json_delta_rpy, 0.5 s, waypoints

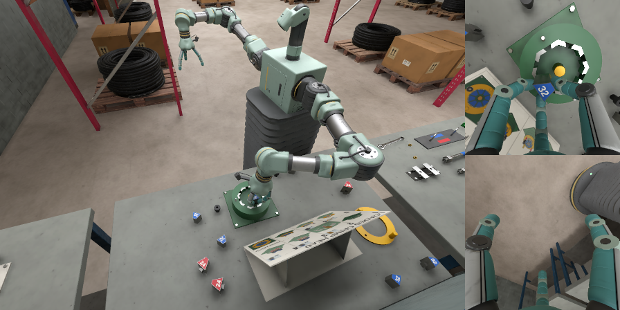R 385 -520 1153, 0 0 -100, 0 100 0, 142, tips 0 -82 147, 71 41 147, -71 41 147. L 419 403 958, 11 -5 -99, -14 -99 4, 26, tips 0 24 148, 15 -12 148, -15 -12 147. Base. Camera 694 776 1702, -29 -62 -73, -91 42 0

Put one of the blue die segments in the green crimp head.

{"right": {"position": {"x": -0.1, "y": -0.1, "z": 0.0}, "rotation": {"roll": 0.0, "pitch": -0.1, "yaw": 0.0}}, "left": {"position": {"x": -0.6, "y": 0.5, "z": -14.8}, "grip": 0.08, "thumb": {"thumb_x": 0.0, "thumb_y": -26.0, "thumb_z": -13.1}, "index": {"index_x": -1.6, "index_y": 17.6, "index_z": -4.5}, "middle": {"middle_x": 1.3, "middle_y": 17.4, "middle_z": -4.4}}, "base": {"forward": 0.1, "left": -0.1, "turn_left": 0.0}}
